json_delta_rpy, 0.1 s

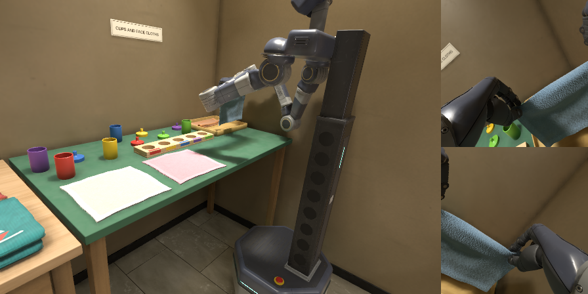R 522 -233 241, 45 4 -89, 89 1 45, 8, tips 12 37 125, 22 51 126, 4 69 125, -13 53 121, -28 55 109. L 523 -32 242, 45 -4 -89, -89 0 -45, 4, tips 15 -35 125, 21 -54 125, 4 -55 126, -13 -47 122, -27 -49 109. Base. Camera -379 1089 417, 59 -74 -33, -77 -64 7

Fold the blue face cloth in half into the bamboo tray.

{"right": {"grip": 0.00}, "left": {"grip": 0.01}}
